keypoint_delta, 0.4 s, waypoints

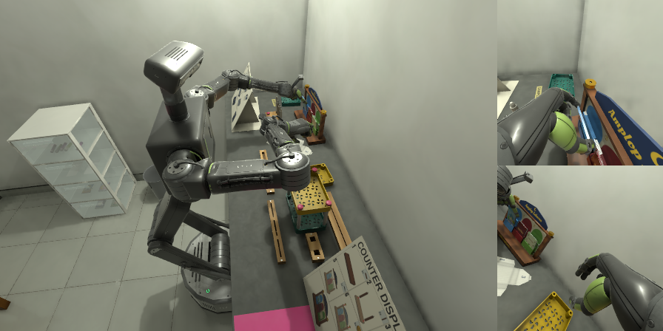R 179 677 861, 36 91 20, 80 -41 45, 39, tips 15 20 124, 23 74 125, 7 74 125, -10 40 66, -21 39 59. L 267 773 1354, 67 73 9, 13 1 -99, 48, tips 14 -3 124, 15 -87 125, 6 -45 64, -10 -43 57, -22 -41 52. Base. Camera 925, -6 69 72, 100 8 0

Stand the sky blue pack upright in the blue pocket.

R500500500496502498503498502t500500500r500500499l500500499 L505502500492506517496505487t501492500i500508500m500500500r500500500l500500500 B500500500
